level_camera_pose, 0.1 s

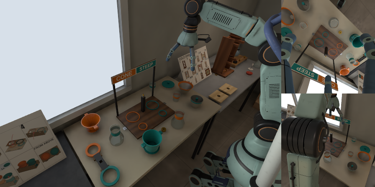R 222 389 736, 0 100 0, -67 0 -75, 142, tips 0 -82 147, 71 41 147, -71 41 147. Base. Camera 841, 0 64 77, 100 0 0
R556597434500600500433500425142t500500500i500500500m500500500 B500500500

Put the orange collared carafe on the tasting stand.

R555597434500600500433500425142 B529531474
